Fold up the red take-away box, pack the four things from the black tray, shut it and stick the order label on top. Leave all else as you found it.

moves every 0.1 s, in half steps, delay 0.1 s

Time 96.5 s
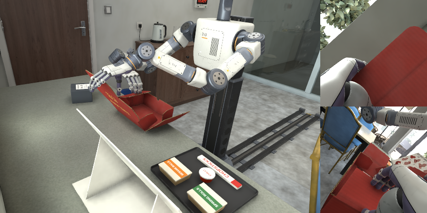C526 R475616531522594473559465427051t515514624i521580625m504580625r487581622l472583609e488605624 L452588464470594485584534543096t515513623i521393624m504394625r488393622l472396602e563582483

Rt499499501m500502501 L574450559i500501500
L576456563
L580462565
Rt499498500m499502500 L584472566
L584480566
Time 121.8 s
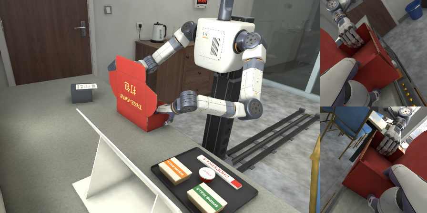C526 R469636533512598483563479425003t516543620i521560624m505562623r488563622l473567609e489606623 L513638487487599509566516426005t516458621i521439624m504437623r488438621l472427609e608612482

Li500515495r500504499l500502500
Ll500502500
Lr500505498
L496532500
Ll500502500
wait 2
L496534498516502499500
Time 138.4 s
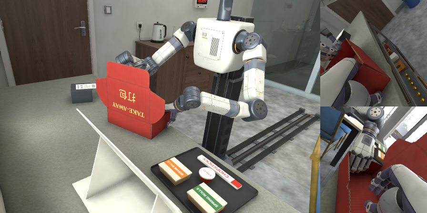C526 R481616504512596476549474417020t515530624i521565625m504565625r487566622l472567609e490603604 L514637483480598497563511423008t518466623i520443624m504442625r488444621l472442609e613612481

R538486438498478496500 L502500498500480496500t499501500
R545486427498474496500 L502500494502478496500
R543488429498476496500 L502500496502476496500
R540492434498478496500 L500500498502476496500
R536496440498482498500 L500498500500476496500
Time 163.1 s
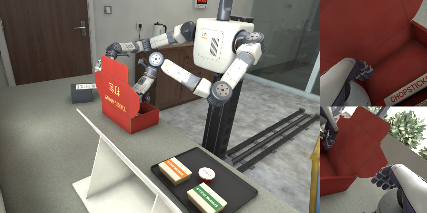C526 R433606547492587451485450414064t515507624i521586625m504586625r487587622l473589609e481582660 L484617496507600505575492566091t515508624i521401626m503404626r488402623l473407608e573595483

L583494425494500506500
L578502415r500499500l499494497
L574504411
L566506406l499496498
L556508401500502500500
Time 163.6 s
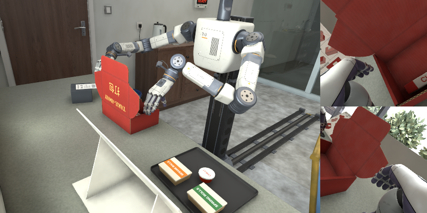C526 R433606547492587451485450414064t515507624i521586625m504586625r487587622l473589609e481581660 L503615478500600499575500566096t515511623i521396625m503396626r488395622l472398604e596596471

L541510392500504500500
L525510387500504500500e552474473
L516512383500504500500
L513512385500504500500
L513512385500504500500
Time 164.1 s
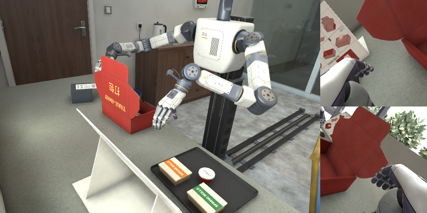C526 R433606547492587451485450414064t515507624i521586625m504586625r487587622l473589609e481581660 L513617453500600500577500564096t515511623i521396625m503396626r488395622l472397603e611592464

L513512387500504500500
L513512385500504500500
L513512385500504500500
L513512385498504502500
L513516389498504502500
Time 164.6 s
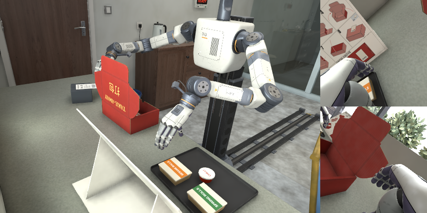C526 R433606547492587451485450414064t515507624i521586625m504586625r487587622l473589609e481581660 L516620425501600501579499561096t515511624i521396625m503396626r488395622l472397603e613587461

L510534408498504500500
L506548434
L504540466500502500500
hold
L500502500
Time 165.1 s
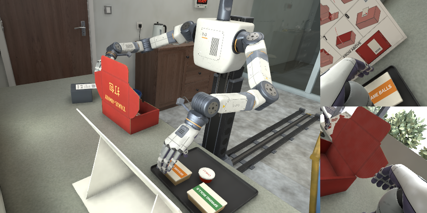C526 R433606547492587451485451414064t515507624i521586625m504586625r487587622l473589609e481581660 L518628405501600500581499559096t515511624i521396625m503396626r488395622l472397603e608585461

hold
hold
hold
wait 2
L498500500
hold
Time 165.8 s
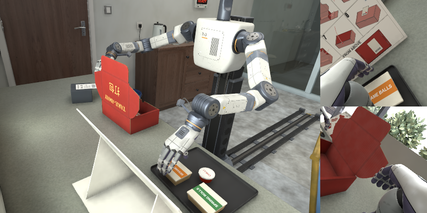C526 R433606547492587451485450414064t515507624i521586625m504586625r487587622l473589609e481581660 L518628405500600500581500559096t515511624i521396625m503396626r488395622l472397603e608585461

hold
L500500500
hold
L500504500t500493501i500505501m501504500r500505500l500504502
L500514500500502500500
L498526500t500494500i500505500r500505500
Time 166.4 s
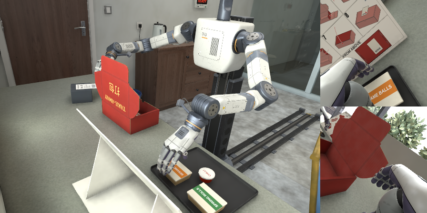C526 R433606547492587451485450414064t515507624i521586625m504586625r487587622l473589609e481581660 L518628405500600500581500558094t515507624i521399626m504398626r488398622l472399604e608585461

L498536500t500496500i500504500m500504500r500505500
L500534500t500496500i500504500m500504500r500505500
Lt500494500i500504500m500504500r500505500l500496498
Li500504500m500504500r500505500
L500500500t500498500i500504500m500504500r500505500
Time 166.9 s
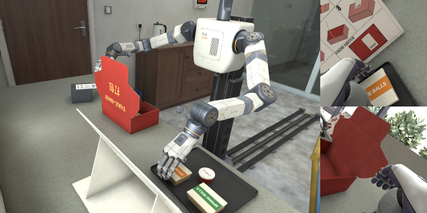C526 R433606547492587451485450414064t515507624i521586625m504586625r487587622l473589609e481581660 L518635405500600500582500558080t515499624i521406626m504404626r488405622l472399604e607588463

Lt500501500i500504500m500504500r500505500
Lt500502500i500504500m500504500r500505500
Li500504500m500505500r500505500
Li500504500m500505500r500505500
Li500504500m500505500r499500500
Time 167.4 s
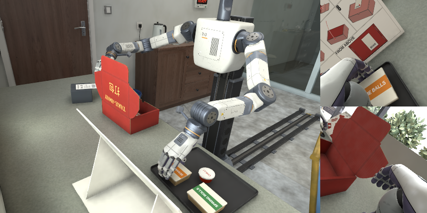C526 R433606547492587451485450414064t515507624i521586625m504586625r487587622l473589609e481581660 L518635405500600500582500558073t515500624i521412626m504410626r488412622l472397603e607588463

Li500504500m500505500r500498500
Li500504500m500505500r500498500
Li500499500m500505500
Lm500505500
Lt500497501i501500500m500500499
Lt500492501i500504500m500501499r500501500
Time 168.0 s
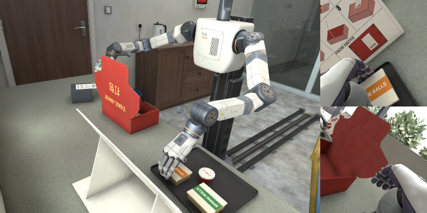C526 R433606547492587451485450414064t515507624i521586625m504586625r487587622l473589609e481581660 L518635405500600500582500558070t515501624i521414626m504417626r488412622l472397603e607588463

Lt500486501i500507500m500502499
L500498500t500485500i500507499m500504499r500502500
Lt500487500m500505499
Lr500502500
Li500507500
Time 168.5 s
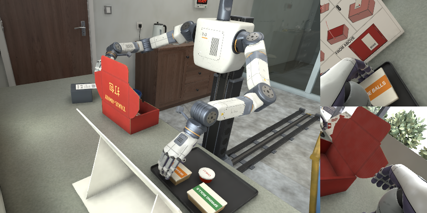C526 R433606547492587451485450414064t515507624i521586625m504586625r487587622l473589609e481581660 L518635405500600500582500558066t515497625i521416625m504416625r488413622l472397603e607588463

hold
L502494500
L502462504
L501430514
L499422546498498500500e531482486
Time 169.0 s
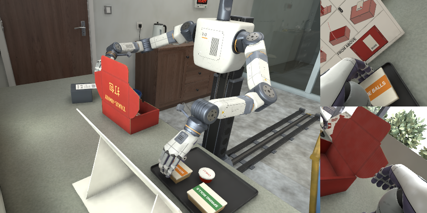C526 R433606546492587451485451414064t515507624i521586625m504586625r487587622l473589609e481581660 L518631405500600500582500558066t515497625i521416625m504417625r488414622l472397603e608587462

L501442582500496500500
L503462608500494500500
L502470616500494500500
L502476618500494500500
L500476618502494500500
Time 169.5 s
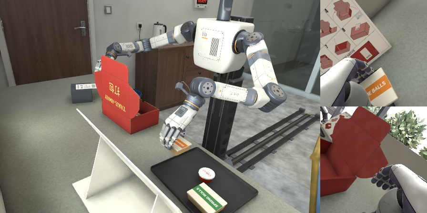C526 R433606547492587451485450414064t515507624i521586625m504586625r487587622l473589609e481581660 L518618427500600499579501561066t515497625i521416625m504417625r488414622l472397603e616587461

L500476618502494498500
L500476618502494498500
L494478618502494500500
L483480615502496500500
L461488612
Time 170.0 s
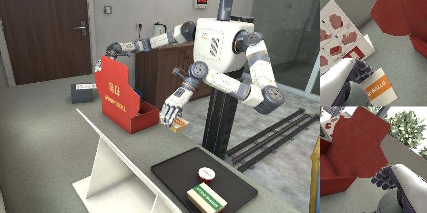C526 R433606547492587451485450414064t515507624i521586625m504586625r487587622l473589609e481581660 L518613455500600499576501565066t515497625i521416625m504417625r488414622l472397603e617590463

L441492602500498498500e414514523
L428498596
L422498591
L422500591
L422498591
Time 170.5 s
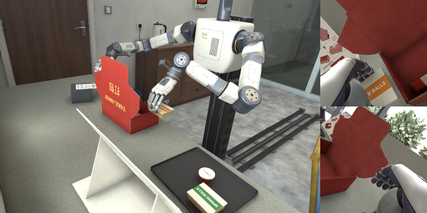C526 R433606547492587451485451414064t515507624i521586625m504586625r487587622l473589609e481581660 L503612479501600500575500566066t515497625i521416625m504417625r488414622l472397603e597594469

L422498591
L418498591e408492554
L414502585e412486556
L409502574e416480559
L400506560
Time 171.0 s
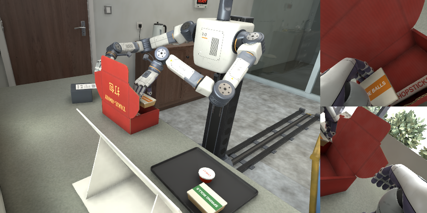C526 R433606547492587451485451414064t515507624i521586625m504586625r487587622l473589609e481581660 L483612500501600500575500566066t515497625i521416625m504417625r488414622l472397603e574593482

L393508545
L398526533e432462556
L412546526e446454537
L445576514e471464512
L478596505e492482495
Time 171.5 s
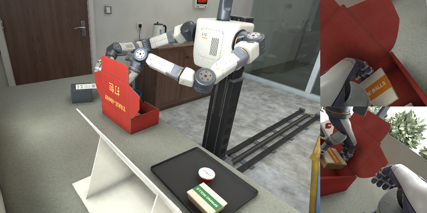C526 R433606547492587451485451414064t515507624i521586625m504586625r487587622l473589609e481581660 L459618510501600499575499566066t515497625i521416625m504417625r488414622l472397603e556585496

L498592498e505494488
L502566496e505496490
L502534496e502496494
hold
hold
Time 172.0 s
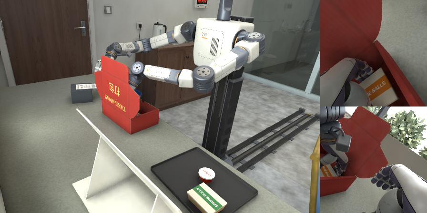C526 R433606547492587451485450414064t515507624i521586625m504586625r487587622l473589609e481581660 L458634510501600499575500566066t515497625i521416625m504417625r488414622l472397603e554582495

hold
hold
L500502502t500495500i500503500m500502500
Lt501500500i500501500m500501500r500501500e496490496
L500498500t500502500i500498500m500498500r500498500l500499499
L500486498t500504500i500495500m500495500r500495500e497478490
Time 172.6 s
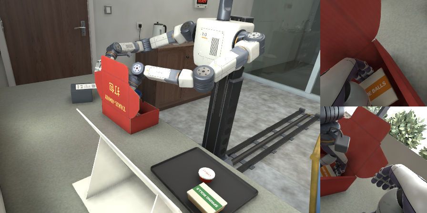C526 R433606547492587451485450414064t515507624i521586625m504586625r487587622l473589609e481581660 L458635510501600500575500566068t515499624i521416625m504416625r488414622l472397603e554582495

L502450500t499509500i500485500m500485500r500487500e495468484
L508414501t500514498i500481499m500481499r500486500e500458474
L535408490t500510498i500488500m500483500l500501501e521466451
L566428474t500503499i500495500m500492500r500493500e544480433
L595454460t500499500i500499500r500496500l500501501e567496418
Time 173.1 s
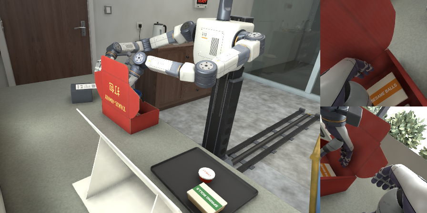C526 R433606547492587451485450414064t515507624i521586625m504586625r487587622l473589609e481581660 L462620509500600499575500566096t515512623i521396625m504395625r487399622l472396602e555575489

L605472453t500498501m500501500l500499500e581512421
L608484445l500499500
L602490436l500501500
L595496426l499500500
L588502415l499500500
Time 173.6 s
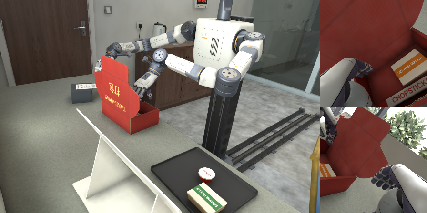C526 R433606547492587451485450414064t515507624i521586625m504586625r487587622l473589609e481581660 L486614496500600499575501566096t515510624i521395625m504395625r487395622l472397603e574576471

L582504411l500499500e602494446
L578504409e603488453
L576506407e605484459
L570504404
L561506398498502500500
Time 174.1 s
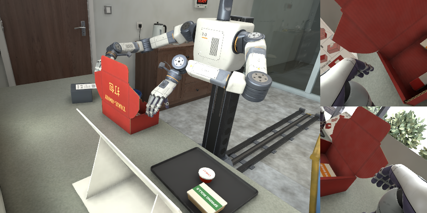C526 R433606547492587451485450414064t515507624i521586625m504586625r487587622l473589609e481581660 L506615475500600500575500566096t515510624i521395625m504395625r487395622l472396603e599575459

L549506391
L541508386498502500500
L535508386496502500500
L535510386496504500500e553480493
L533508386496504502500e544480495
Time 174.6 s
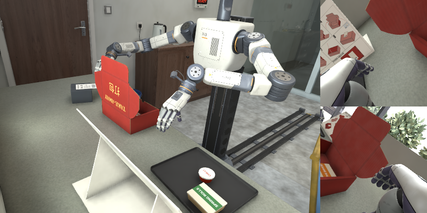C526 R433606547492587451485450414064t515507624i521586625m504586625r487587622l473589609e481581660 L517616448501600497577501564096t515510624i521395625m504395625r487395622l472396603e618571455

L536506384496502502500e538482496
L536508384496502502500
L536508384496502500500
L535510386496504500500
L535508386
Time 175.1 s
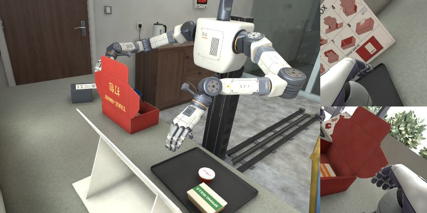C526 R433606547492587451485450414064t515507624i521586625m504586625r487587622l473589609e481581660 L526618420500600495578503562096t515510624i521395625m504395625r487395622l472396603e627568454

L535508386496502502500
L533508386496502502500
L533508386494504502500
L533508386
L533514388496504500500
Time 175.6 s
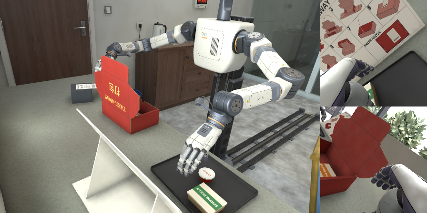C526 R433606547492587451485450414064t515507624i521586625m504586625r487587622l473589609e481581660 L535620392499600492580506560096t515510624i521395625m504395625r487395622l472396603e625568454

L528530408496502500500
L522548431496502500500
L512540463
hold
hold
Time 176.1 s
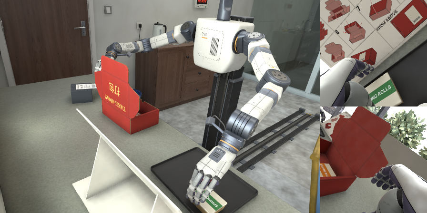C526 R433606547492587451485451414064t515507624i521586625m504586625r487587622l473589609e481581660 L540628375499600491581507558096t515510624i521395625m504395625r487395622l472396603e613571455

hold
hold
L500510496500502500500t500493501i500505501m500506500r500504500l500503502
L500520494500504500500
L500532496i500506500m500506500r500504500l500503502
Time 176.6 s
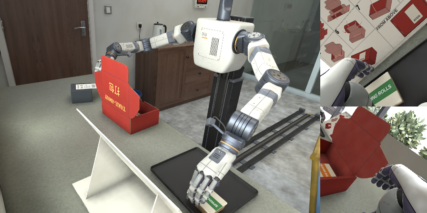C526 R433606547492587451485450414064t515507624i521586625m504586625r487587622l473589609e481581660 L540629374499600490581507558093t515507624i521398625m504398625r487397622l472398603e612571455

L500538498t500496500i500504500m500506500r500504500l500503502
L500528500t500497500i500504500m500505501r500504500l500503502
L500512500t500497500i500505500m500505500r500504500l500504502
Lt500497500m500505500r500504500
Lt500496500i500504500m500505500r500504500l500505502
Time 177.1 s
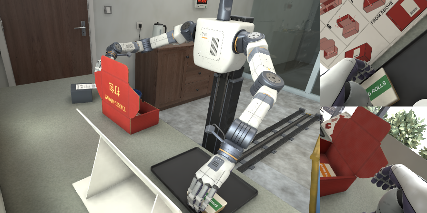C526 R433606547492587451485450414064t515507624i521586625m504586625r487587622l473589609e481581660 L540635374499600490582507557079t515500625i521406626m504407625r488403622l472403606e608573456

Li500504500m500505500r500504500
Lt500502500i500505500m500505500r500504500
Li500504500m500505500r500505500l500507501
Li500505500m499500500r500505500l500508501
Li500505500r500505500l500508501
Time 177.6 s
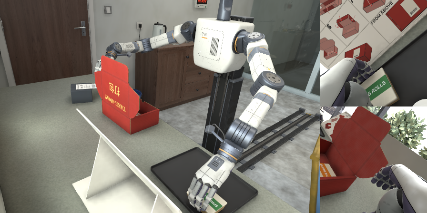C526 R433606547492587451485450414064t515507624i521586625m504586625r487587622l473589609e481581660 L540634374499599490582507557073t515501625i521413625m504413625r488410622l473411609e608573456

Lt500501500i500505500m500498500r500505500l500506500
Lt500498500i500501500m500501500r500506500l500501500
Lt500492501i500502500m500503500
Lt500486501i500504500m500505500
Lt500486501i500505500r500501500
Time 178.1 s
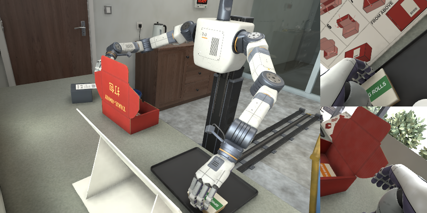C526 R433606547492587451485450414064t515507624i521586625m504586625r487587622l473589609e481581660 L540634374499599490582507557071t515500625i521416625m504414625r488416622l473417609e608573456

Li500507500m500504500r500502500l500501500
Ll500502500
hold
Lm500503499
Lt499488500
hold
L500494500
L500462504e523478489
L495432514
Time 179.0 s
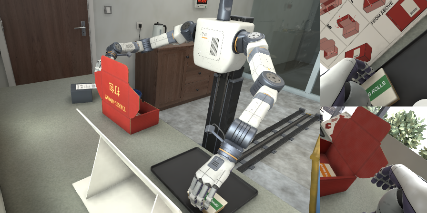C526 R433606547492587451485450414064t515507624i521586625m504586625r487587622l473589609e481581660 L540634374499600490582507557067t515498625i521416626m504415625r487416622l473418609e608573456

L489428545500498500500
L481446581500496500500
L477468607
L475478615500496500500
L470484618502496500500
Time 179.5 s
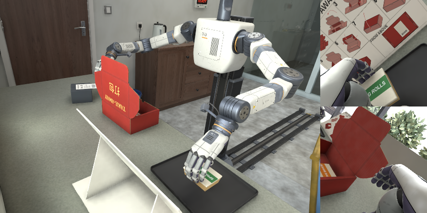C526 R433606547492587451485450414064t515507624i521586625m504586625r487587622l473589609e481581660 L536621390499599489581507559067t515498625i521416626m504415625r487416622l473418609e623567454

L470484616502496500500
L470484616502496500500
L470484616e510498501
L471484614502496500500e498494498
L470484616502496500500e490502499
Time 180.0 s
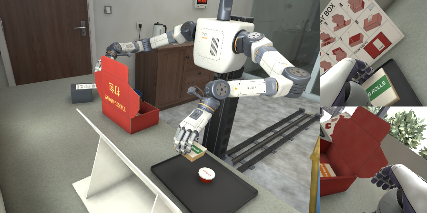C526 R433606547492587451485450414064t515507624i521586625m504586625r487587622l473589609e481581660 L529617418499599489579507561067t515498625i521416626m504415625r487416622l473418609e631567454

L471482614500496500500e482504499
L472484616500496500500
L473484614
L471484614502496500500
L467486612
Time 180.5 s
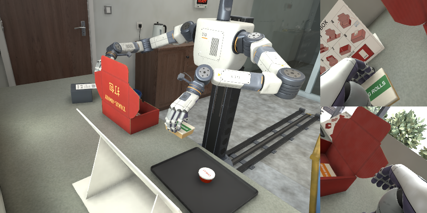C526 R433606547492587451485450414064t515507624i521586625m504586625r487587622l473589609e481581660 L523614445499599489576508564067t515498625i521416626m504415625r487416622l473418609e626568454

L459488612502496498500
L445492605500498498500e409518512
L432494598e397516517
L424498593e392514525
L422500591e392516533
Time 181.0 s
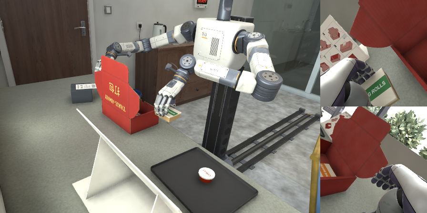C526 R433606547492587451485451414064t515507624i521586625m504586625r487587622l473589609e481581660 L510611471500599490575507566067t515498625i521416626m504415625r487416622l473418609e607573456

L422500589e395512539
L420500587e397510545
L411502570e401504550
L403508548e410502552
L407528514e431502546
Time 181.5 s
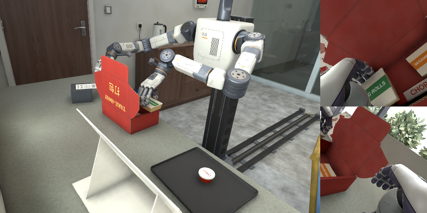C526 R433606547492587451485451414064t515507624i521586625m504586625r487587622l473589609e481581660 L490612490500599490575507566067t515498625i521416626m504415625r487416622l473418609e581575466

L418550491
L451580483t498489501r501503499
L481598489
L498592496
L502564498
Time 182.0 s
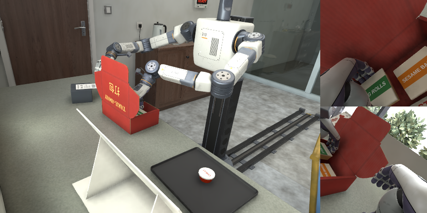C526 R433606547492587451485451414064t515507624i521586625m504586625r487587622l473589609e481581660 L476628490501599490575506566068t514498625i521416626m504415625r488416621l473418609e570580475

L502532500
hold
Lt501488500i499506499
hold
hold
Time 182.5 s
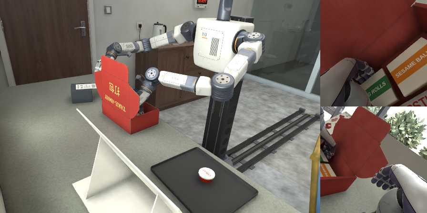C526 R433606547492587451485450414064t515507624i521586625m504586625r487587622l473589609e481581660 L476634490500599490575507566068t514499625i521417625m504415625r488416621l473418609e572584477

L500504500t500494501i500503500m500501500r500501500
Lt499500500i500500501m500499500r500499500
L500502500t500502500i500498500m500498500r500498500l500498500
L500492500t500503500i500497500m500497500r500497500l500496500
L502452502e499476488
L510410505502500502500m500498500r500498500e499458478
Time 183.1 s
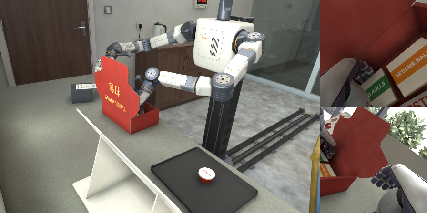C526 R433606547492587451485450414064t515507624i521586625m504586625r487587622l473589609e481581660 L476634490500600490575506566072t514501624i521414625m504413625r488414621l473416609e572584477

L537398512508500501500i500497500m500497500r500497500l500497500
L567420512514500499500t500498500i500494500m500495500r500494500l500490498
L591450492514500499500t501497500m500495500l500491498
L601474462512500499500
L599492432e604492445
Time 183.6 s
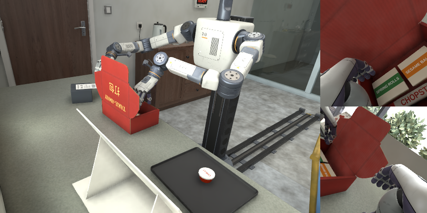C526 R433606547492587451485450414064t515507624i521586625m504586625r487587622l473589609e481581660 L487615491499600497575503566078t514501625i521408625m504408625r488407621l472406607e579578469

L590502414e610486449
L580504405
L577506401
L569508398500498498500
L563510396500496500500
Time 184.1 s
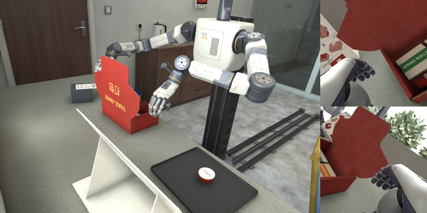C526 R433606547492587451485450414064t515507624i521586625m504586625r487587622l473589609e481581660 L508615472500600499575500566077t515499625i521407625m504407625r488407621l472405607e605575457

L559512390500494500500
L557512389500494500500e575476491
L555510387500494500500
L555510389500494500500
L555512389500494500500
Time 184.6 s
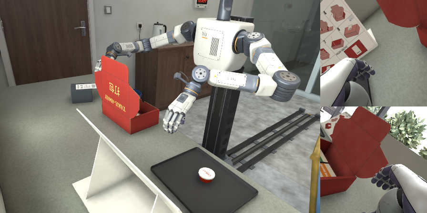C526 R433606547492587451485450414064t515507624i521586625m504586625r487587622l473589609e481581660 L523617446500600500572500569077t515499625i521407625m504407625r488407621l472405607e624571455

L555512389500494500500
L555510389
L555510391500494500500
L557512389
L555518395500494500500e512490499
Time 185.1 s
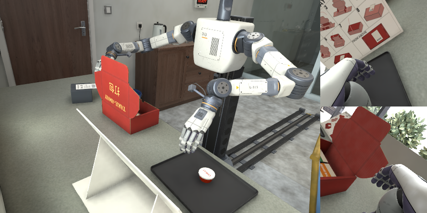C526 R433606547492587451485450414064t515507624i521586625m504586625r487587622l473589609e481581660 L537620419500600500569500572077t515499625i521407625m504407625r488407621l472405607e635568455

L544536413
L528552440498496500500
L514544469
L507522490
hold
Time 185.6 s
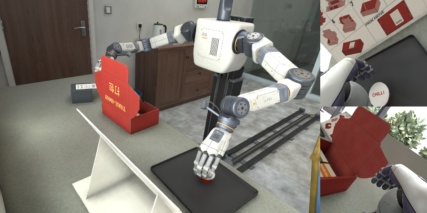C526 R433606547492587451485451414064t515507624i521586625m504586625r487587622l473589609e481581660 L546628401501600500567499574077t515499625i521407625m504407625r488407621l472405607e636568455

hold
hold
L498508498t500496500i500505500m500505500r500506500l500504502
L496520498
L498536498t500496500i500505500m500505500r500506500
